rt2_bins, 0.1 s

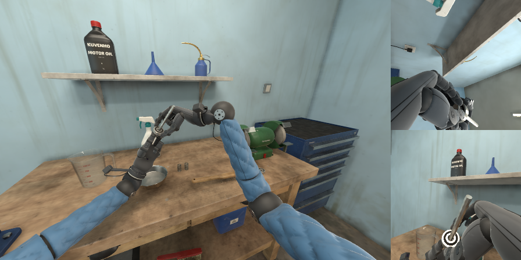R 633 -70 1176, 21 73 -66, 86 19 48, 20, tips 17 20 124, 25 68 125, 6 44 68, -13 42 60. L 641 -43 1150, -33 -38 86, -84 54 -9, 7, tips 17 -35 123, 24 -57 124, 6 -60 124, -14 -43 57. Head -20 19. Camera 177 -32 1324, 89 -32 -33, -34 -94 0

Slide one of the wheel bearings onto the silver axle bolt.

0 128 128 128 128 128 128 244 128 128 128 128 128 128 128 128 128 128 128 128 128 128 128 128 128 128 255 128 128 128 128 128 128 128 128 128 128 128 128 128 128
